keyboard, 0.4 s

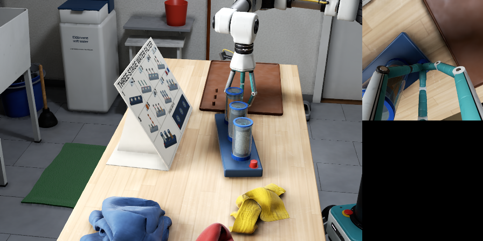R 203 765 1585, 0 100 0, 94 0 35, 0, tips 0 -5 198, 5 2 199, -3 2 199. Base. Camera 1642, 0 46 89, 100 0 0

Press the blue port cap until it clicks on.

> w1 z8
